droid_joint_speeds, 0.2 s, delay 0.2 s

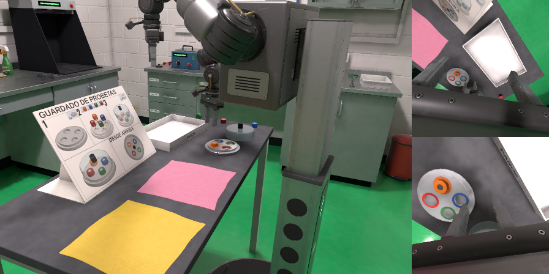R joints 91 29 -121 132 -64 -20 122, 360 -206 98, 2 3 -100, 92 -40 0, 44. L joints 124 -11 -119 74 -64 41 -141, 541 -37 362, 1 0 -100, 68 -73 1, 110. Torso joints 802. Base. Camera -271 959 532, 46 -81 -36, -87 -50 3

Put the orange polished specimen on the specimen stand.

[-0.01, 0.77, 0.11, -0.47, 0.41, 0.44, -1.48, 0.60, 0.00, 0.00, 0.00, 0.00, 0.00, 0.00, 0.00, 0.00, 0.000, 0.000, 0.000, 0.00]
